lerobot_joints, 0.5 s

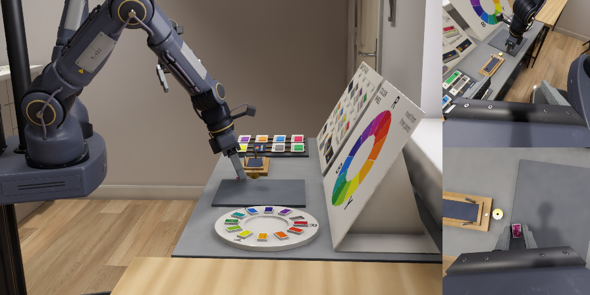R joints 13 41 13 106 108 -28 60, 529 -232 32, 34 -3 -94, -9 -100 0, 26. L joints -10 17 -5 112 38 47 75, 429 49 233, 13 -72 -68, -99 -13 -5, 110. Torso joints 461. Camera 234 -1562 453, 18 95 -25, 98 -19 -4
{"right_j1.pos": 13.4, "right_j2.pos": 40.7, "right_j3.pos": 12.7, "right_j4.pos": 106.2, "right_j5.pos": 108.0, "right_j6.pos": -28.3, "right_j7.pos": 60.2, "right_grip.pos": 24, "left_j1.pos": -10.2, "left_j2.pos": 16.7, "left_j3.pos": -4.7, "left_j4.pos": 112.0, "left_j5.pos": 38.4, "left_j6.pos": 47.0, "left_j7.pos": 75.1, "left_grip.pos": 100, "t1.pos": 460.7}

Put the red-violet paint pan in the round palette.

{"right_j1.pos": 13.5, "right_j2.pos": 41.3, "right_j3.pos": 12.6, "right_j4.pos": 105.9, "right_j5.pos": 107.8, "right_j6.pos": -28.1, "right_j7.pos": 60.1, "right_grip.pos": 0, "left_j1.pos": -10.2, "left_j2.pos": 16.7, "left_j3.pos": -4.7, "left_j4.pos": 112.1, "left_j5.pos": 38.4, "left_j6.pos": 47.0, "left_j7.pos": 75.1, "left_grip.pos": 100, "t1.pos": 460.7}
